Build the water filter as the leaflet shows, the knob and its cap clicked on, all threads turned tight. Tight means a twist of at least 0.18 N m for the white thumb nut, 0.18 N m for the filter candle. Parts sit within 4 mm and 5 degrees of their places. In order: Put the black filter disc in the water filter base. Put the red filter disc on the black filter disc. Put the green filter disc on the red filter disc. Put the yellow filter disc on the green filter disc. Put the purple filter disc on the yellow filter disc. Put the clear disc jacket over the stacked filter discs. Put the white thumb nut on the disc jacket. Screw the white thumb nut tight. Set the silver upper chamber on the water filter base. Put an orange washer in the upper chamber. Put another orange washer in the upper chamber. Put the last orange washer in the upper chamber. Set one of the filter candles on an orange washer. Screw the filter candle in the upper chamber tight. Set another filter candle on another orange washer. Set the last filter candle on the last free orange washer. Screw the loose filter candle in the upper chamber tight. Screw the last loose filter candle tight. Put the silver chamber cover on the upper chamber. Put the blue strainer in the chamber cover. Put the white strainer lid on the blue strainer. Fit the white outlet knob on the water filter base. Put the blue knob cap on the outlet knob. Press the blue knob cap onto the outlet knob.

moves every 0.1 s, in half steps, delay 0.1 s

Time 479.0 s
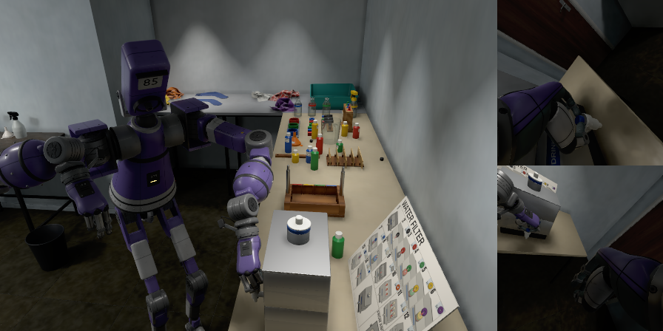C526 R402630431499600500565501424000t515541618i525547625m506547624r490542558e315607459 L497683432530595495517500599006t518468607i518440608m506456567r490458559e504618528

Rr500501499 Lt500501500i500499500
Rt504527484i495488493m496486491r500501497 Lt500502500i500499500
Rt503519489i498491496m496490494 Lt500503500i500498500
Rt501511493i500494497m497494496r500501498 Lt500503500i500497500
Rt499504497i500498500m496498499r500501498 Lt500504500i500496500
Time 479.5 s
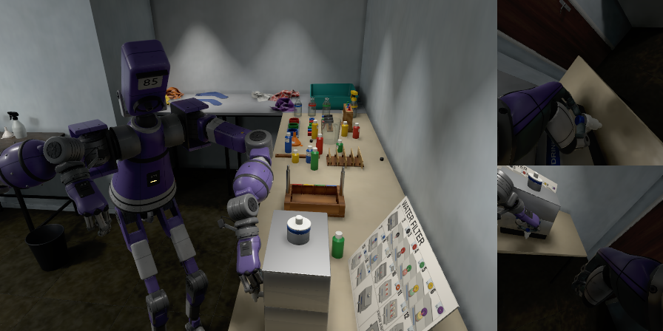C526 R402630431499600500565501424000t516544618i525545624m507547623r490543556e315607459 L497683432530595495517500599010t518471607i518437608m506456567r490458559e504618528

Rt498495500i500504501m497501501r500501498 Lt500502500i500496500m500501503r500501503
Rt498487504i500507503m502506504r500501498 Lm500501505r500501505
Rm502505503r500499501 Lm500500505r500501505
Rt499492503i501505502r500499503 L500496500t499499499m500500504
Rt502516494i498492497m500491495r500498505 L500476500i499500499r500501502
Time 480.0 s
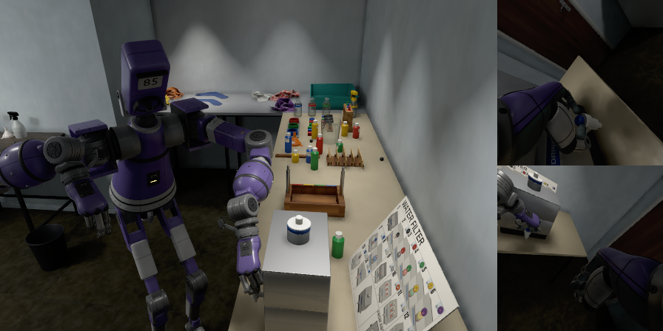C526 R402630431499600500565501424002t513534621i525551626m505551626r490543555e315607459 L496682432530595495517500598013t518473607i518434608m506456573r490459565e504618528

Rt506535482i494481490m498482488 L500458500
Rt508541475i492478487m498479484r500500501 L498454503m500500501
Rt505530482i495485490m498484488r500501498 L495466504
Rt503523487i498488493m497488492 L496482502
Rt502515491i499492496m498491495r500501498
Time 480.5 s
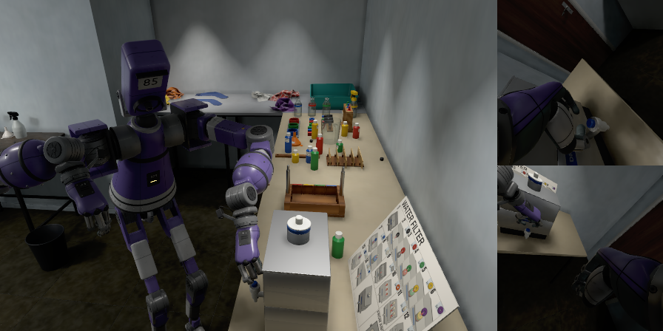C526 R402630431499600500565501424000t515545618i521547624m507547623r490543557e315607459 L496673432530595495517500599013t517473606i517433607m506457574r490460566e506613529

Rt500507496i501495499m497495498r500501498 L500500500
Rt499499498i503498500m497499500r500501498
Rt497491502i501505502m497503503r500501498 Lt501500500i500499501
Rt498488503i501506502m500505503r500500499 Lt515492503i499489506m499500508r500500502
Rr500499502 Lt537475499i499466510m498488533r499500518
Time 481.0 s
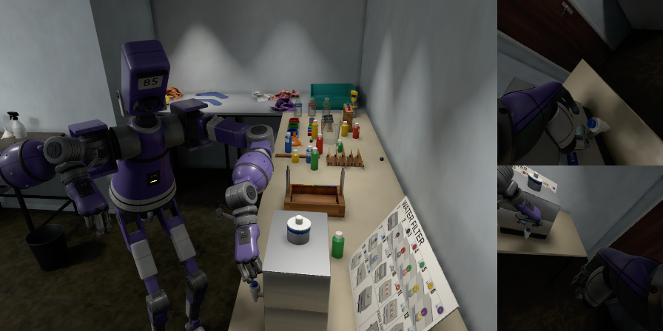C526 R402630431499600500565501424000t513538619i525551626m504549626r490544554e315607459 L496673432530595495517500599013t520472607i517431609m506457576r490460566e506613529

Rt500496502i500501500m501501500r500498504 Lt547457488i502437498m497443550r496471549
Rr500498505 Lt535445474i509438485m498400526r493419545
Rt501502501i499498499 Lt504444467i508462484m500402494r493399514
Rt501502501m501499499 Lt490461475i508487491m501440476r496424487
Rt501502501i499498500r500500501 Lt490481486i503497497m501484488r500474488
